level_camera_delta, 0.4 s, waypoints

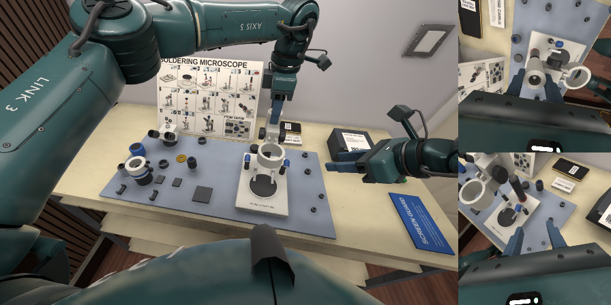R 269 326 284, -42 71 57, 81 0 59, 47. L 123 271 406, -1 100 0, -18 0 -98, 40. Base. Head 10 46. Camera 1342, 0 72 70, 100 0 0

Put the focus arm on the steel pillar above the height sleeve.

R500500500 L500507499499500500460 B500500500 E499500
